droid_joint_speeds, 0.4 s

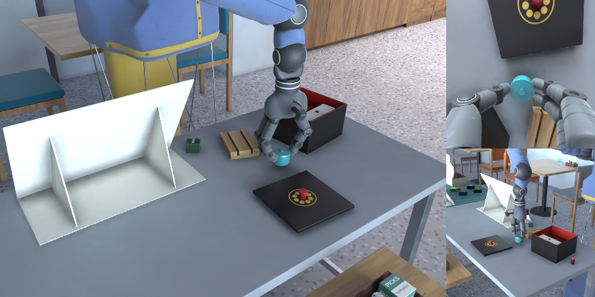R joints 107 33 -122 103 -64 10 -86, 770 -187 53, 0 2 -100, -44 -90 -2, 39, tips 0 -31 176, 15 30 177, -15 31 177. Torso joints 635. Camera 1361 -988 653, -61 60 -52, 70 71 0

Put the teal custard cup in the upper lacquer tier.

[0.21, 0.06, 0.08, 0.31, -0.10, 0.13, -0.20, 0.84, 0.000, 0.000, 0.000, 0.000, 0.000, 0.000, 0.000, 0.000, 0.000, -0.001]
